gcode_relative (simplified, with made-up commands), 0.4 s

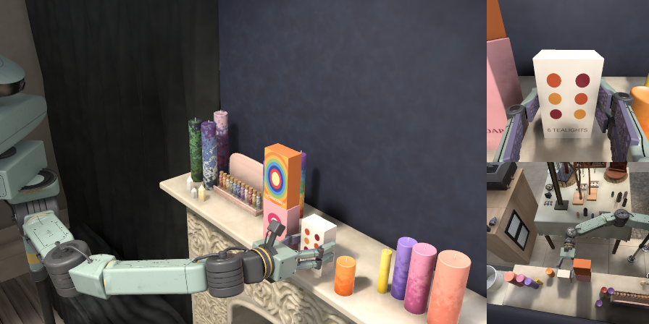R 967 -195 1106, 70 70 -14, 70 -71 1, 66. Camera 912 -1144 1734, -10 90 -42, 99 10 0

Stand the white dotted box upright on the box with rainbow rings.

G91 G1 X2.3 Y-1.5 Z17.6 A0.0 B0.0 C0.0 S63.4
